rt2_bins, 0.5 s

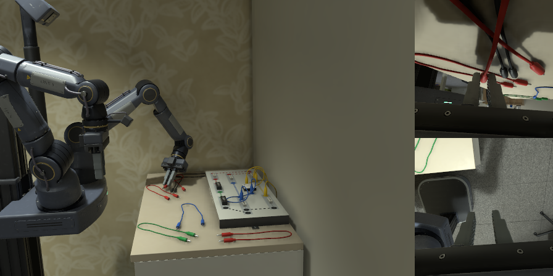R 248 -390 1066, 0 0 -100, 0 -100 0, 25. L 413 221 828, -38 -63 -68, 85 -52 0, 11. Base. Camera 463 -1474 1371, 8 98 -20, 100 -9 -3

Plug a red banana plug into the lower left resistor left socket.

0 128 128 128 128 128 128 197 129 135 210 178 97 98 255 128 128 128
